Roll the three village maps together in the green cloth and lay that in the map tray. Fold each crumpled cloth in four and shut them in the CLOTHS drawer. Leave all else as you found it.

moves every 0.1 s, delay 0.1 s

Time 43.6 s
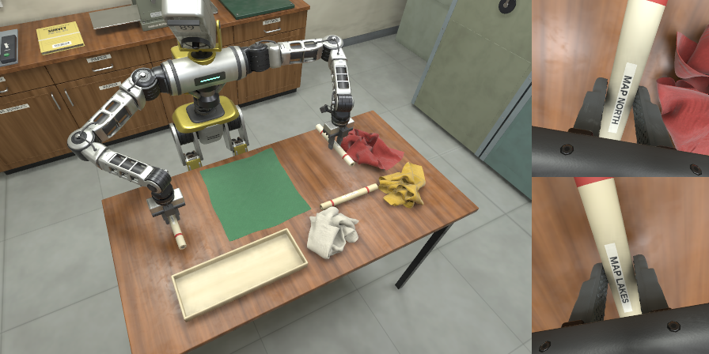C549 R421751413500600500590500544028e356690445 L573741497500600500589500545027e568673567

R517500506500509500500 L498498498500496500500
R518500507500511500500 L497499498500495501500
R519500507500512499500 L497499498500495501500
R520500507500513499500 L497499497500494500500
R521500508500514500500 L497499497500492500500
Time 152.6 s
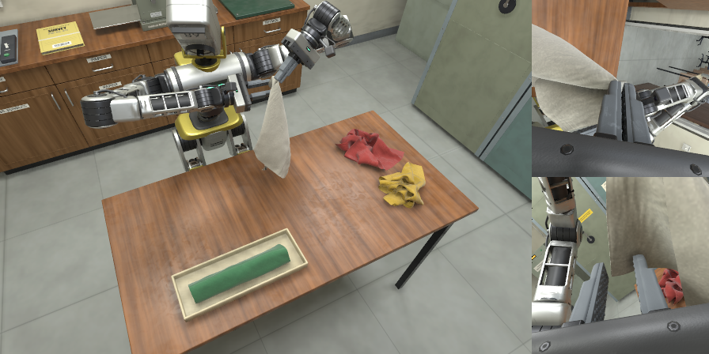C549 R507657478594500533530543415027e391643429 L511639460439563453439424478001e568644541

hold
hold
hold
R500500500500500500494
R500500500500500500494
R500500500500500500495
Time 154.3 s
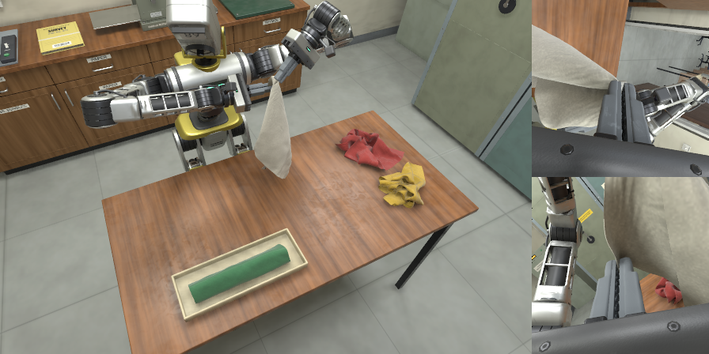C549 R507657478594500533530543414002e391643429 L511639460439563453439424478001e568644541

R496489497493499505500
R494485495491498507500
R493482494490498508500
R493481494489497508500
R492481494488497508500
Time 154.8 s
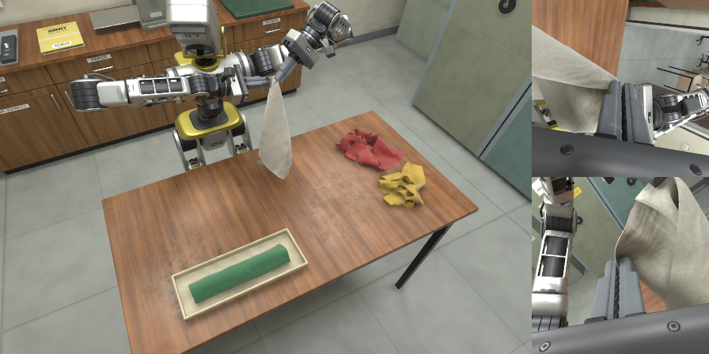C549 R504649476592516535528533410002e385635435 L511639460439563453439424478001e568644541

R492481494489498508500
R492482494491498507500
R493485495493499505500
R495488495495499503500 L500500499500500500518
R496492496 L500500500
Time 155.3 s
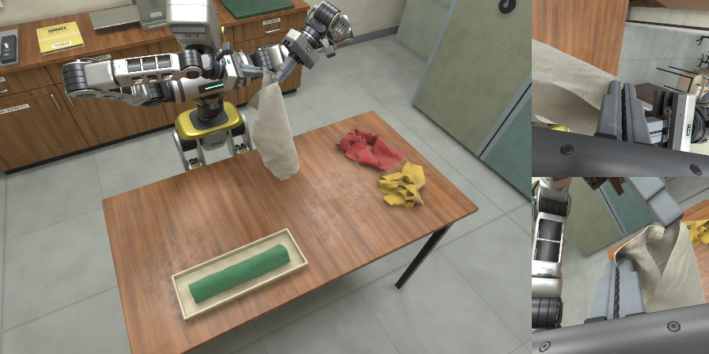C549 R500640473588533534528520406002e380628442 L511639460439563453439424478004e568644541

R497495496 L500500500500500500522
R497496497500500500500
R497496497 L501500501500500500506
R496496496499500501500 L507500503499501499500
R496495495 L514500506497503498507
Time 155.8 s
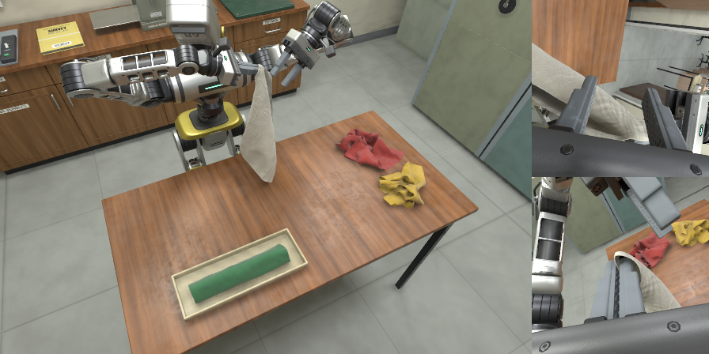C549 R498637471588534534529520406002e379628442 L511639460439563453438424478046e568644541

R495494493498499501500 L523500509495506496500
R494495492497498502500 L529500511493507495506
R493495491497498503500 L530500511492508494500
R492495490496498503500 L527500510492508494500
R491494489496498503500e498498502 L520501507491508496500
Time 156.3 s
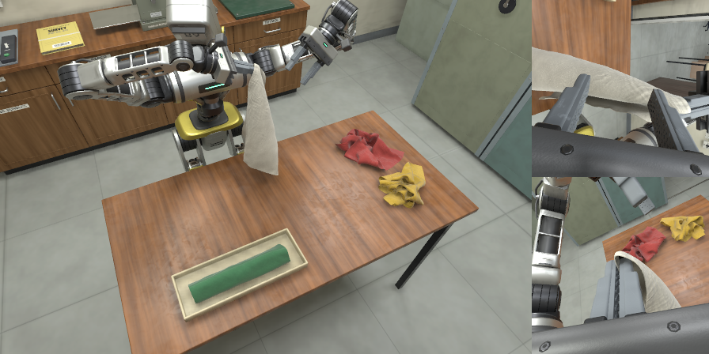C549 R495634466585539535531516406002e378629442 L525639465439563453430428495059e570649546

R491494488495497504500 L515503504489507497500
R491494488494497505500 L513504504488507498500
R491494488495497505500 L513507503487507499503
R491494488495497504500 L512509503486508499500
R491495487494497504500 L511511503486508499500
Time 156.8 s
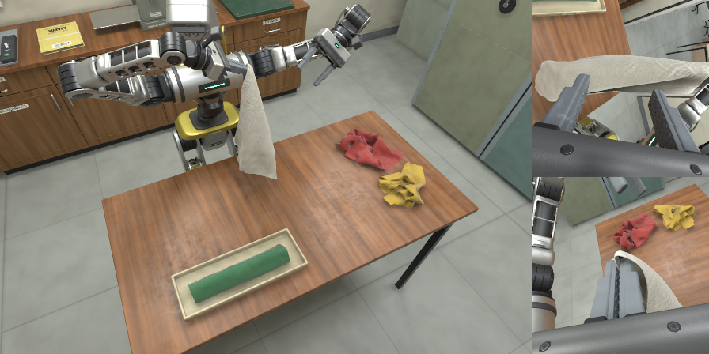C549 R489631460580549535535510407002e377628442 L533642468434554448428433521062e572656551

R491495488494497505500 L511513503486508499500
R492495489495497505500 L511515503485509498500
R493495489495497504500 L510516503485509498500
R493495489495497503500 L509517503485509498500
R493496491496498503500 L509518503484509498503
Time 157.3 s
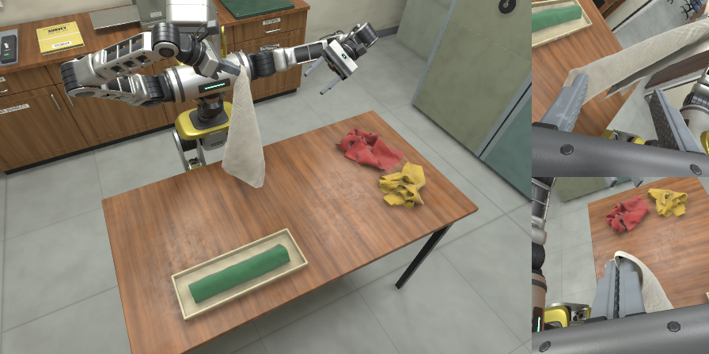C549 R485628453573559534540504408002e380627443 L539649469427541446433446550062e573665558

R494497492496498503500 L509519503484509499500
R496497494497498503500 L508519503485509499500
R497498495498499502500 L508519503485509498500
R498499497 L508519503486509498500
R499499499499500500500 L507519503486508498500
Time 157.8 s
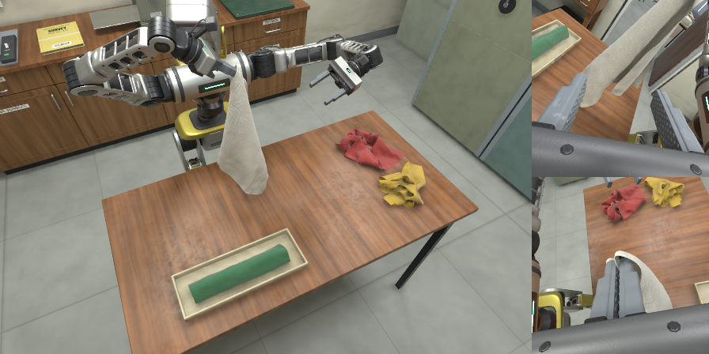C549 R482627450569564533542500409002e382626443 L544660471418528449442466574065e572671564

L506519502487508499503
L506518503487508499500
L505516502488507498500
L504515502489506498500
L504514502491506499500
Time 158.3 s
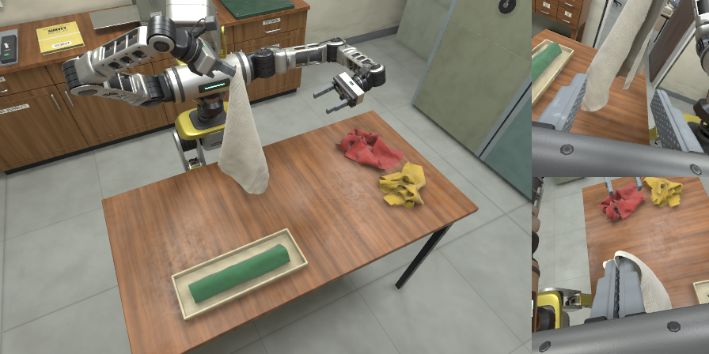C549 R482626449569564532542500409002e382626443 L547670472412519456453487587065e572673564

L504512502492505499504
L504509501493504499500
L503507501495503500500
L502504501497502500500
hold
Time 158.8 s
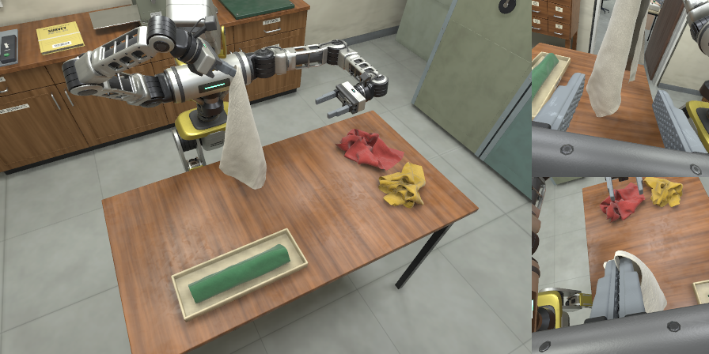C549 R482626449569564532542500409002e382626443 L549675473409514461460500592069e572674562

hold
hold
hold
hold
hold
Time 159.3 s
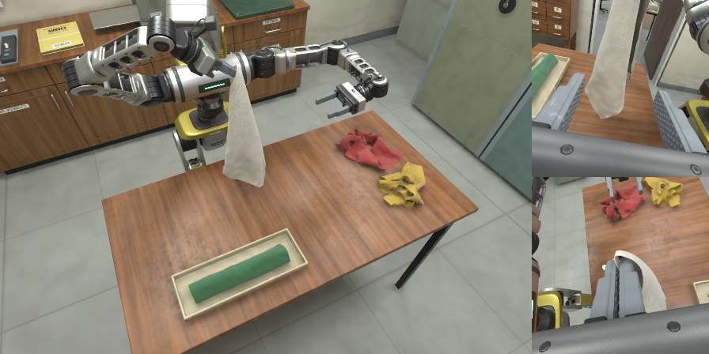C549 R482626449569564532542500409002e382626443 L549675473409514461461500592069e572674562

hold
hold
hold
hold
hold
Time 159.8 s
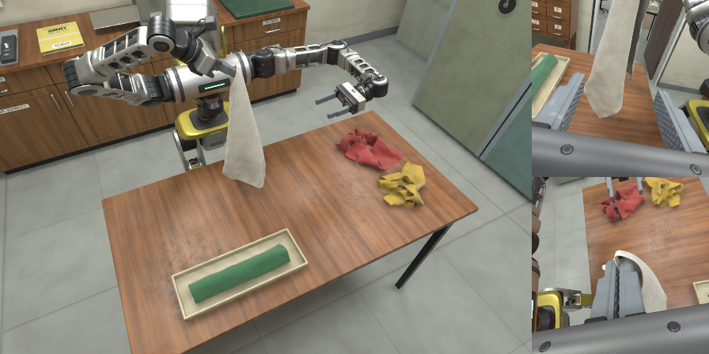C549 R482626449569564532542500409002e382626443 L549675473409514461461500592069e572674562

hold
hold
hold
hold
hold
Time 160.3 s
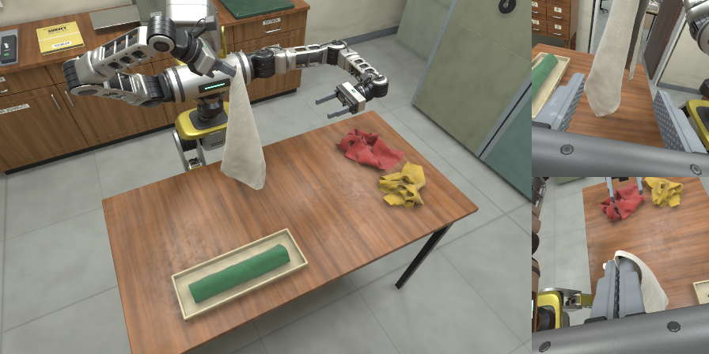C549 R482626449569564532542500409002e382626443 L549675473409514461461500592069e572674562

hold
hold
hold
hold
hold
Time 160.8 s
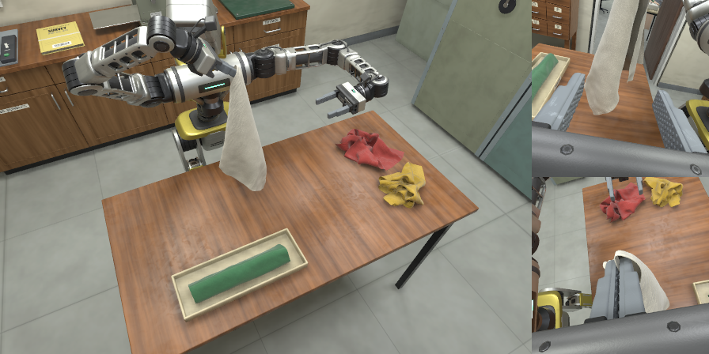C549 R482626449569564532542500409002e382626443 L549675473409514461461500592069e572674562

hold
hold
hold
L492506499500500499497
L484513498501500499493
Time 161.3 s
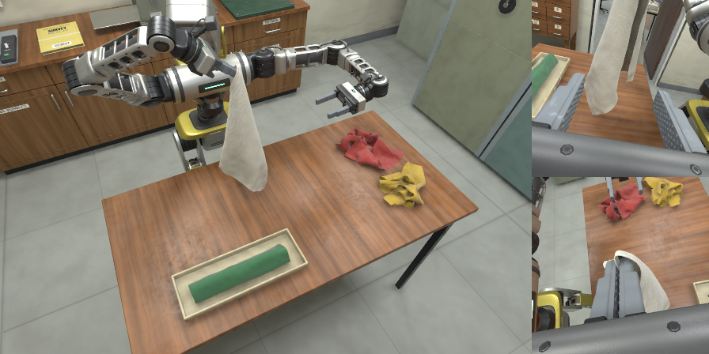C549 R482626449569564532542500409002e382626443 L549675473409514461461500592069e572674562

L478517497501500498500
L475519497501500498497
L472522497501500498500
L470524496501500497496
L469525496501500497500
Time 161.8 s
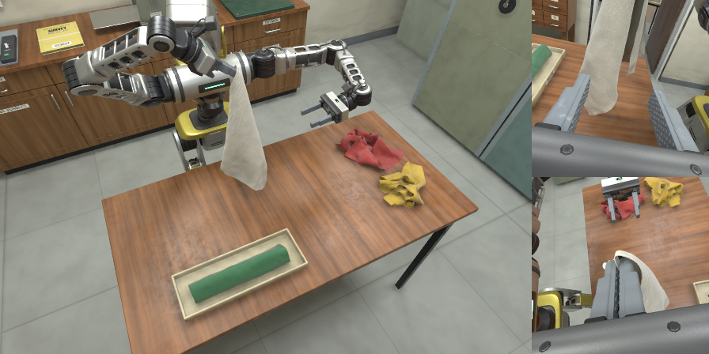C549 R482626449569564532542500409002e382626443 L535686472410518461461500592055e572675564

L469525496501500497497
L469524496501500497500
L470523496501500498496
Re501500500 L473521496501500498500e502498492
L477518497501500498496
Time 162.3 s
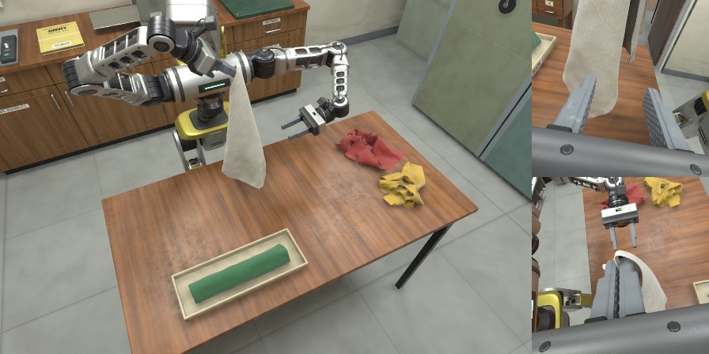C549 R482626449569564532542500409002e382626443 L518699469410523462461500592048e572676562

L482514497501500498500
L486512498
L492506499
hold
hold
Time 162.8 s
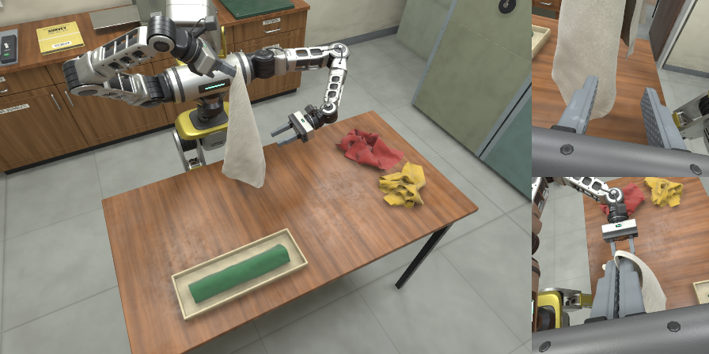C549 R482626449569564532542500409002e382626443 L510705468411525462461500592044e573676558

hold
hold
hold
hold
hold
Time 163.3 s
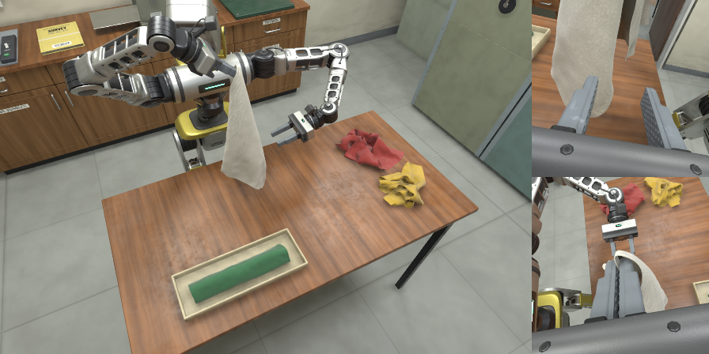C549 R482626449569564532542500409002e382626443 L510705468411526462461500592044e573676558

hold
hold
hold
hold
hold
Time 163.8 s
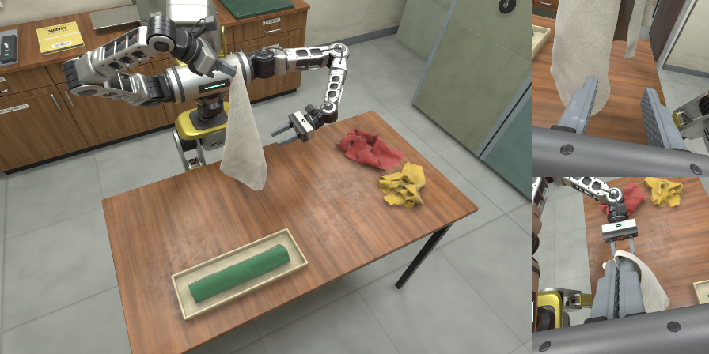C549 R482626449569564532542500409002e382626443 L510705468411526462461500592044e573676558

hold
hold
hold
hold
L495502498
L489503496500500499497
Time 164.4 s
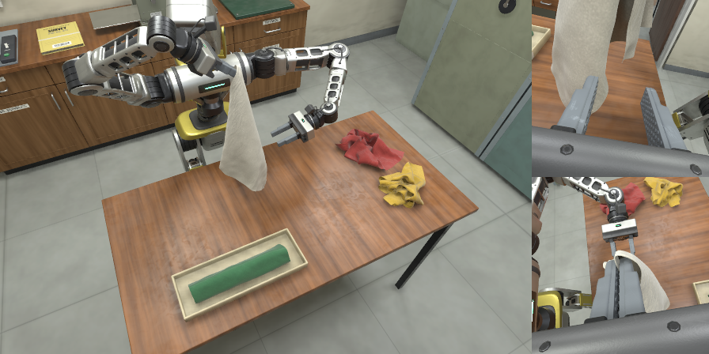C549 R482626449569564532542500409002e382626443 L510705468411525462461500592044e573676558

L484504495
L482504494
L482505494
L483504494
L486503495
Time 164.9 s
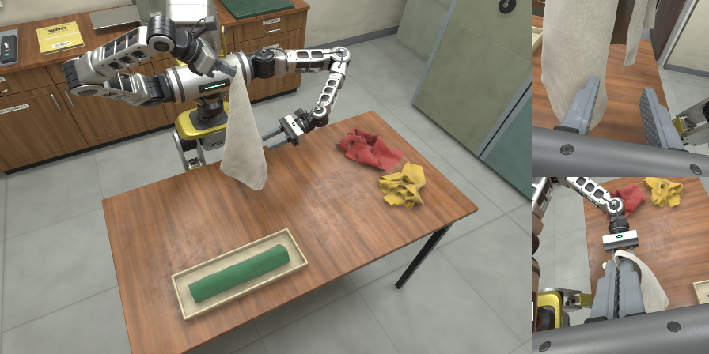C549 R482626449569564532542500409002e382626443 L501708465411526462461500592041e574677552

L489503496
L494502498
hold
hold
hold
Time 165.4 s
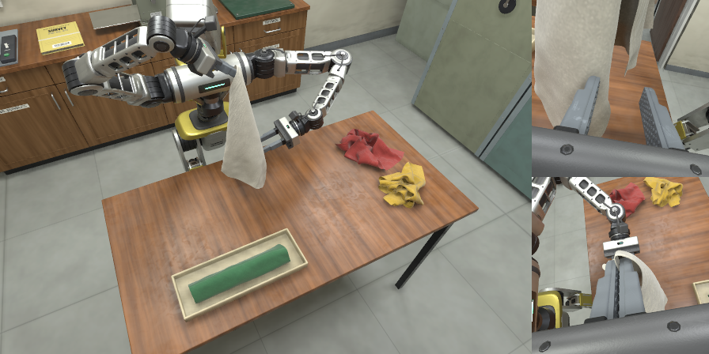C549 R482626450569564532542500409002e382626443 L497709463411526462461500592041e575677548

hold
hold
hold
hold
hold
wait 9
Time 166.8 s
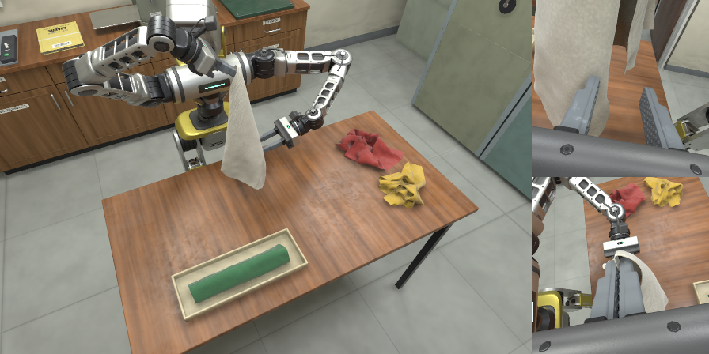C549 R482626449569564532542500409002e382626443 L497709463411526462461500592041e575677548

hold
hold
hold
hold
hold
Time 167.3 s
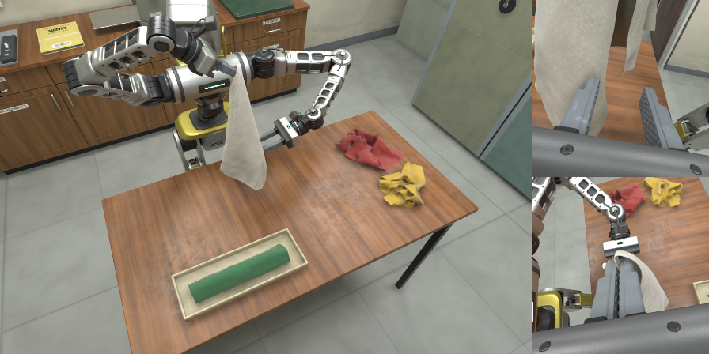C549 R482626449569564532542500409002e382626443 L497709463411526462461500592041e575677548

hold
hold
hold
L492502499500500500493
L483503498500500500488
L479504497
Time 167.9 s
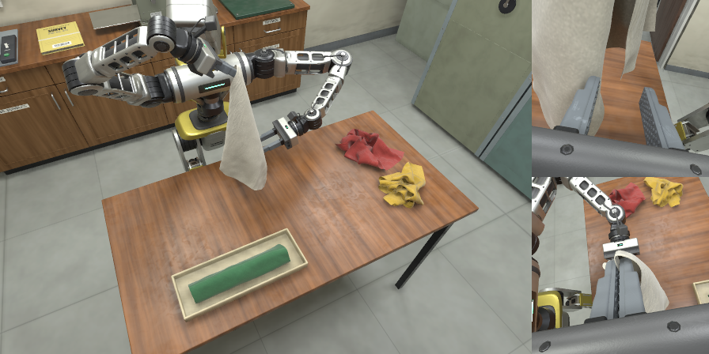C549 R482626450569564532542500409002e382626443 L495709463411526462461500592030e575677547

L480505496
L482505495
L484504494
L486503494e499498483
L488502495
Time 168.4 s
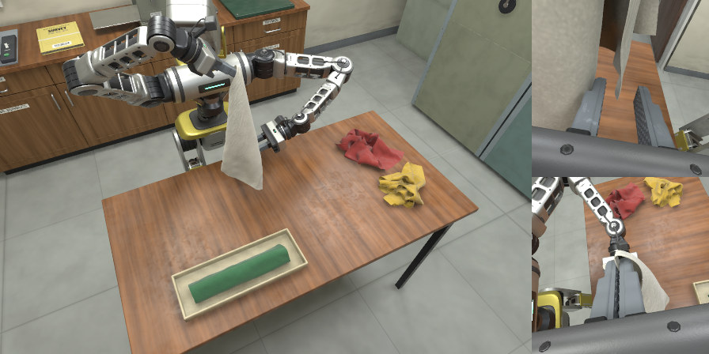C549 R482626449569564532542500409002e382626443 L484711460411526462461500592029e575679538

L490502495
L492502497
L496501498
hold
hold
